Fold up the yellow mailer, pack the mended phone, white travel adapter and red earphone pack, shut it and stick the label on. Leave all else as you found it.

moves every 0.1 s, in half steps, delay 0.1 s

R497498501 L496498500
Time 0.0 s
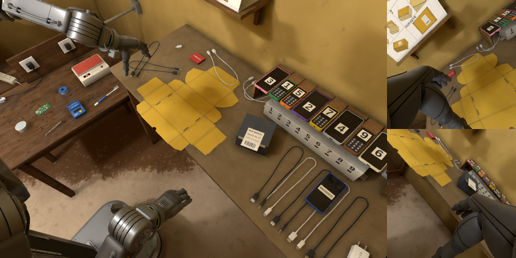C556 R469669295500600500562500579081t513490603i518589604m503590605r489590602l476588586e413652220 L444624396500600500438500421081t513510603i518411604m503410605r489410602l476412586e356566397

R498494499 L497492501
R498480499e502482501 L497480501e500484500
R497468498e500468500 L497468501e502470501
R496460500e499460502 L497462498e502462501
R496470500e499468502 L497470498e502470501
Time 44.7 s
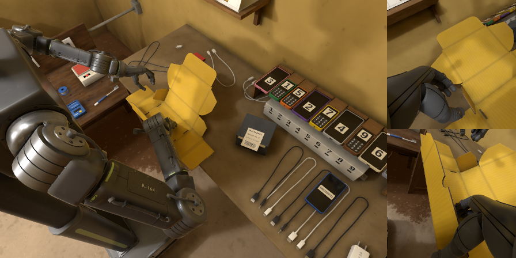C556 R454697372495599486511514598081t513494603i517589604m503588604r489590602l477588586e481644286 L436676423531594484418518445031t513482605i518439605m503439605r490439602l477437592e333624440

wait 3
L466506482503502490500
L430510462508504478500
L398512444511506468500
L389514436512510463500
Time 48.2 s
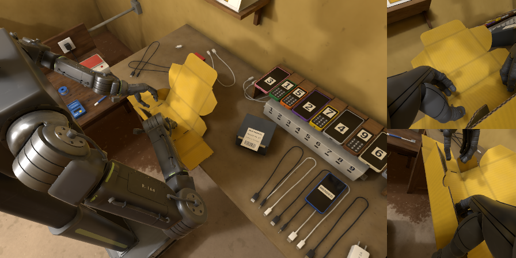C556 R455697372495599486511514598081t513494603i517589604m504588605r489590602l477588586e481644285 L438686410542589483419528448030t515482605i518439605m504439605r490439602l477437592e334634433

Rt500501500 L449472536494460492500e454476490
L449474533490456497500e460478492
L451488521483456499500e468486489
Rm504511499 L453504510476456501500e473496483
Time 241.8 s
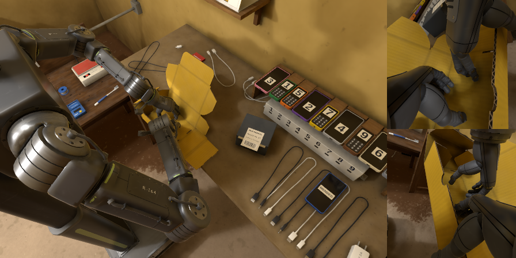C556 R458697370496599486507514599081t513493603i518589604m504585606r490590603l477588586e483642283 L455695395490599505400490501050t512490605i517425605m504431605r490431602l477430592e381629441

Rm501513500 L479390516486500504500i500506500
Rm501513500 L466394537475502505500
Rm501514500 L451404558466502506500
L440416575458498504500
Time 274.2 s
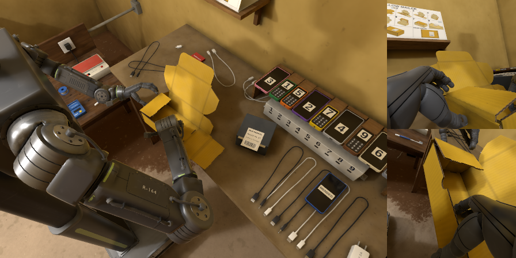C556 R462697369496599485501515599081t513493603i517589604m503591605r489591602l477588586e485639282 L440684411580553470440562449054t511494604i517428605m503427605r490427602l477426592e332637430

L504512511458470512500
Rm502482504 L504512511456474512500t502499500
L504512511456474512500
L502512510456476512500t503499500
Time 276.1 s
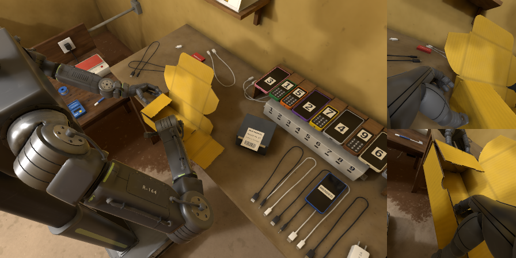C556 R462697369496599486501515599081t513493603i517589604m503591605r489591602l477588586e485639282 L441689416574543448442500418053t514493605i517428605m503427605r490427602l477426592e330639427

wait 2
Rm502480504
Lt500500501
Lt499500501
hold
Rm501479504
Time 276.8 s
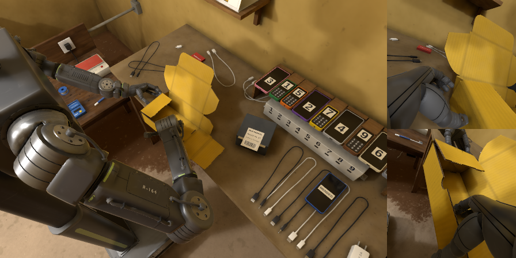C556 R462697370496599486501515599081t513493603i517589604m503590605r489591602l477588586e485639282 L441689416574543448442500418054t513494605i517428605m503427605r490427602l477426592e330639427

hold
hold
hold
Rm502479504
hold
hold
Rt500501500 Lt500501499
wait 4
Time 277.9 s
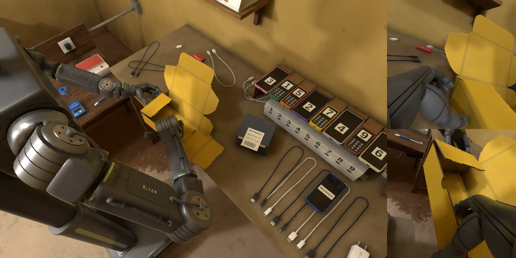C556 R462697370496599486501515599081t514493603i517589604m503590605r489591602l477588586e485639282 L441690416574543448442500418054t512494604i517428605m503427605r490427602l477426592e330639427

hold
hold
Lt501501501
Rt499501500
hold
hold
hold
L504500498
Lt501501500
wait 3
Rt498500500
hold
hold
Rm502478504
hold
Rt499501500 Lt502501499
hold
hold
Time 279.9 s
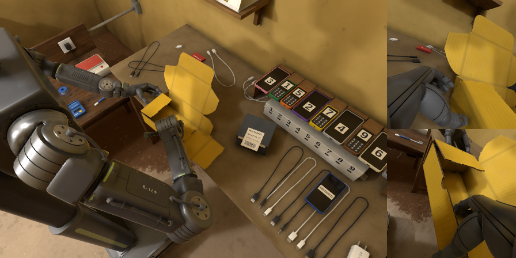C556 R462697370496599486501515599081t513493603i517589604m503590605r489591602l477588586e485639282 L441689416574543448442500418054t512494604i517428605m503427605r490427602l477426592e330639427

Lt502501500
hold
Rt500500501
hold
Rt500501500
Lt502501501
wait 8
Rt499500500 Lt501501500
hold
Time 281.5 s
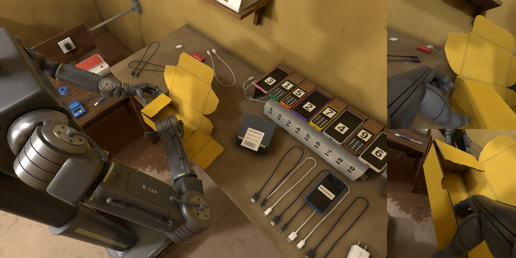C556 R462697370496599486501515599081t513493603i517589604m503590605r489591602l477588586e485639282 L441689416574543448442500418054t513494605i517428605m503427605r490427602l477426592e330639427

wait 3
L518502510t501504499i500497500m500497500r500497500l500496499
L530502523500502500500t501505499i500496500m500496500r500496500
Rm501478503 L543502533t501505500
L547502537500504500500t501502500
Rt498500500 L545502530500512500500
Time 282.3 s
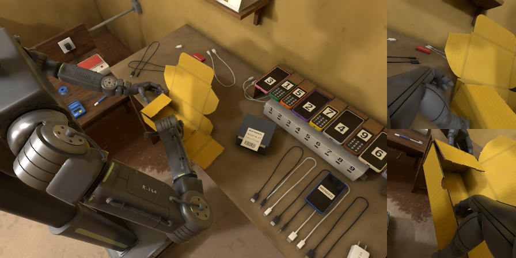C556 R462697370496599485501515599081t513493603i517589604m503590605r489591602l477588586e485639282 L444689418573543447441500419064t512500604i517424606m503424605r489423602l477422591e333640427

L542504522499522502500t503497501
Rm502478504 L534504510500532503500
Rt499501500 L524506502500540503500t504495501
L518506494500542503500t504493501
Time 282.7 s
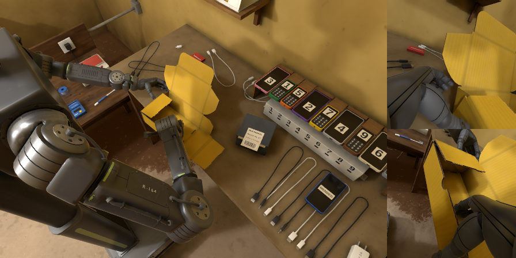C556 R462697370496599485501515599081t513493603i517589604m503590604r489591602l477588586e485639282 L450690422567543440433500425068t511504604i517424605m503423605r489423602l477422591e337644425

L510504488499538502500t503492501
L498502480500528500500t502493501
L488500474t502493500
Rm502477505 L479500469500506500500
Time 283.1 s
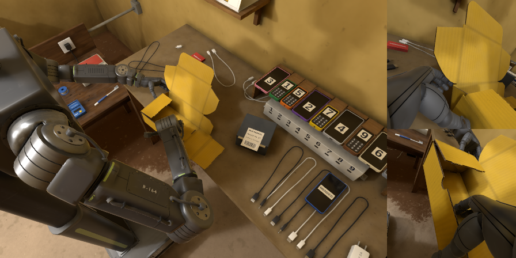C556 R462697370496599485501515599081t513494603i517589604m503590604r489591602l477588586e485639282 L451690420552543426419499442061t513497605i517424605m503423605r489423602l477422591e341648421

L476500467
Rm502478505 L475498464t502501500
L477500465t502502500
L483500473t502503500
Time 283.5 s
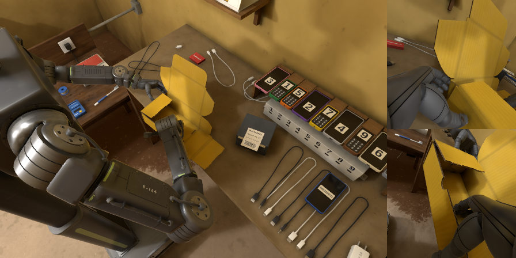C556 R462697370496599486501515599081t513494603i517589604m503590605r489591602l477588586e485639282 L447690416551543426418499443059t513494604i518422605m503423605r489423602l477422591e337647420

Rt500500501 Lt502503500i500503500
R496538486 L500502487500496500500t502503500
R493538489t500501500 L505502488500494500500t501503500i500503500
L506502490500494500500t501503501m501501501
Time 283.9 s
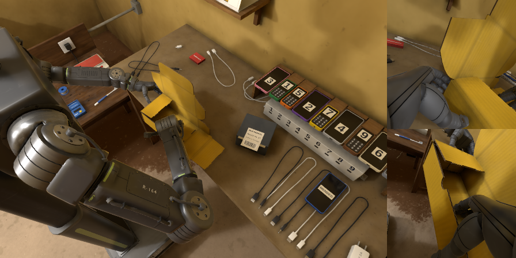C556 R462697370496599486501514599081t513492603i517589604m503590605r489591602l477588586e485639282 L445690414552543426418499442061t513496604i518422605m503423605r489423602l477422591e335647419

L506502490t502503501i500503501
hold
Rm503481503 Li500503500
Rt499500500 Lt503495500i500504500m500501499r500504500l500504501
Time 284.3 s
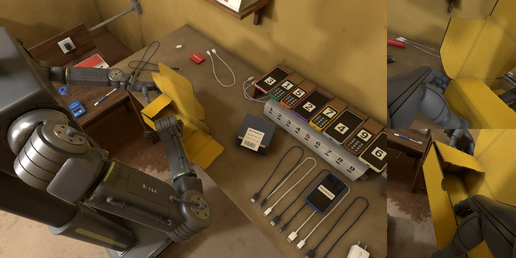C556 R462697370496599486501514599081t514493603i517589604m502588606r489591602l477588586e485640282 L445690414553543427419499441064t511500605i518423606m504423606r489423602l477422591e335647419

Lt502483500i500509500m500504499r500505500l500505501
Rm503482504 Lt503471498i500515500m500507499
Rm504482504
Rm504483504 Lt504477498m500507500r500503500l500501500
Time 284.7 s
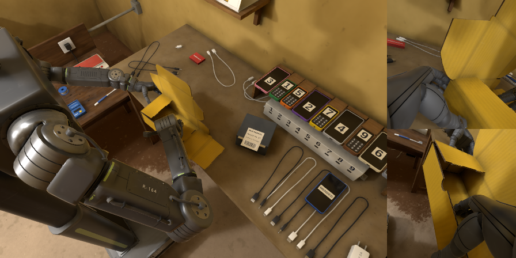C556 R462697370496599485501515599081t514493603i517589604m502588605r489591602l477588586e485640282 L445690414553543427419499441053t507492605i518426605m504426605r489427602l477427592e335647420

Lt506488499i500509500m500505500r500505500l500503500
Rt498500500 Lt506494500i500507500m500503500
Rm504484504 Lt506498501i500505500
Lt506500501i500504500m500502500
Rm505484505 Lt506501501i500503500m500501500
Rm505485505 Lt506502500i500502500
Lt506503500
Li500501500
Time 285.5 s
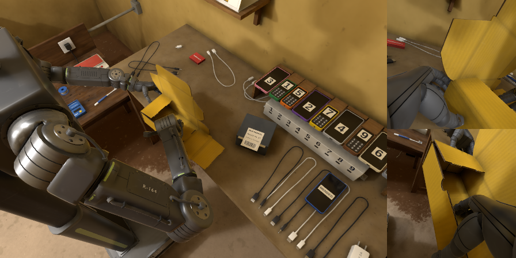C556 R462697370496599486502515599081t513493603i517589604m503588605r489591602l477588586e485640282 L445690414553544427419500441053t507491604i518426605m504426605r489431602l477430592e335647420

Rt499501500m505486504 Lt506504501
hold
hold
Rm505487504
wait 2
Rm505488505
Lt506503500
Rm505489505
hold
Rm505489504
R492538488 L506502487499496502500e499496504
R488536493m505490504 L505502481e498496506
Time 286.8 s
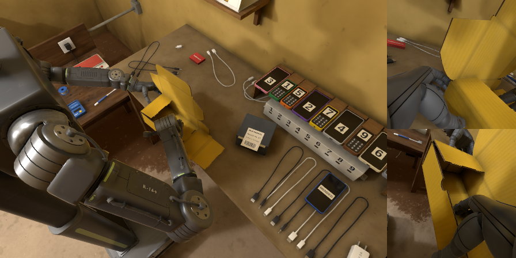C556 R462697370496599486502515599081t513494603i517589604m503588605r489591602l477588586e485640282 L445690414553544427419500441057t507495604i518426605m504426605r489431602l477430592e335647419

R487536494 L507502480497494500500e499496504
Rm506491504 L507502480498496499500
Rm507493504
Rm507496504
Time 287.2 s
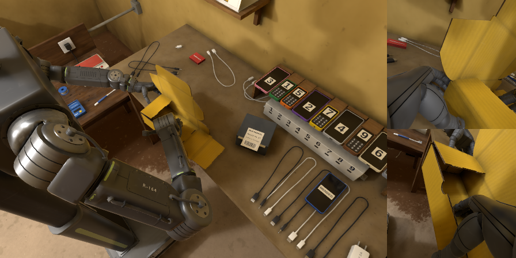C556 R461697371496599485502515599081t513494603i517589604m503584606r489591602l477588586e484640283 L445689413554543428421499439057t506496604i518426605m504427605r489431602l477430592e334646421

Rm506498504
Rm505500503
Rm504502503
Rm504504503
Rt499500500m504506503
